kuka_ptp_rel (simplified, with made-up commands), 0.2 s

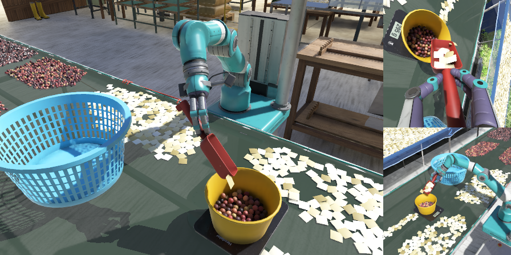R joints -15 43 36 1 79 -39, 620 233 249, 44 50 -75, 72 30 62, 12, tips 0 -13 121, 10 12 122, -10 15 123. Torso joints 507. Camera 1053 545 608, -65 -52 -55, -62 79 -2

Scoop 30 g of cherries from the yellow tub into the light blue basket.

PTP_REL {A1 -4.40, A2 0.01, A3 0.55, A4 -8.65, A5 -4.05, A6 -4.50}
GRIP(0.0)
